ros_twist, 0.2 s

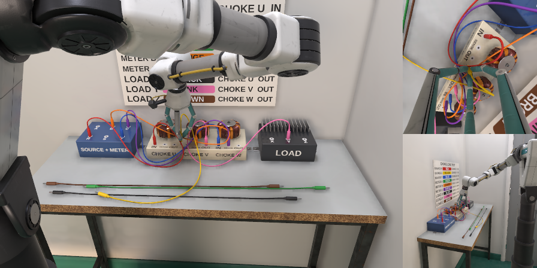R 541 -331 86, 27 -2 -96, 94 -21 26, 5, tips 0 -11 199, 7 4 199, -7 4 199. Base. Camera -383 -293 616, 86 -10 -50, -14 -99 -3

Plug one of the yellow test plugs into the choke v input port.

twist: {linear: {x: 0.007, y: -0.041, z: -0.004}, angular: {x: 0.00, y: 0.00, z: 0.00}}
gripper: {position: 0.011}
thumb: {thumb_x: 0.000, thumb_y: 0.000, thumb_z: 0.000}
index: {index_x: 0.000, index_y: 0.000, index_z: 0.000}
middle: {middle_x: 0.000, middle_y: 0.000, middle_z: 0.000}
cmd_vel: {linear: {x: 0.000, y: 0.000}, angular: {z: 0.00}}
